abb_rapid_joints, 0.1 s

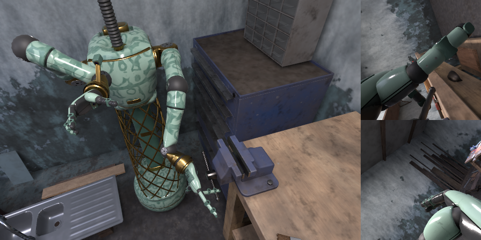R joints 143 15 52 117 35 83 39, 496 -58 1241, 87 48 12, 49 -87 -2, 81, tips 13 -10 103, 18 89 104, 3 90 105. L joints 93 -3 24 61 43 66 -110, 577 203 909, 33 86 -40, -95 30 -12, 62, tips 104 -9 31, 15 -38 104, 4 -129 86. Torso joints 702. Camera 873 64 1524, -72 12 -68, 25 96 -9
T_ROB_R: MoveAbsJ [143.0,14.6,51.9,117.0,34.6,83.1,38.9], vmax, fine, tool0;
T_ROB_R: g_MoveTo 80.6;
T_ROB_R: Set_thumb [12.6,-10.3,103.3];
T_ROB_R: Set_index [17.8,89.0,104.3];
T_ROB_R: Set_middle [3.4,89.6,105.3];
T_ROB_L: MoveAbsJ [93.2,-3.0,24.4,61.1,42.5,65.6,-110.3], vmax, fine, tool0;
T_ROB_L: g_MoveTo 61.8;
T_ROB_L: Set_thumb [103.6,-9.2,30.9];
T_ROB_L: Set_index [14.7,-38.4,104.0];
T_ROB_L: Set_middle [3.8,-128.8,85.7];
Set_torso [701.7];

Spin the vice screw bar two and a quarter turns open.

T_ROB_R: MoveAbsJ [143.6,14.8,52.1,117.9,34.8,83.7,39.1], vmax, fine, tool0;
T_ROB_L: MoveAbsJ [91.5,-2.2,23.7,73.1,37.6,74.8,-100.1], vmax, fine, tool0;
T_ROB_L: g_MoveTo 62.4;
T_ROB_L: Set_thumb [104.0,-9.0,31.6];
T_ROB_L: Set_index [14.8,-40.5,104.4];
T_ROB_L: Set_middle [3.9,-128.4,86.3];
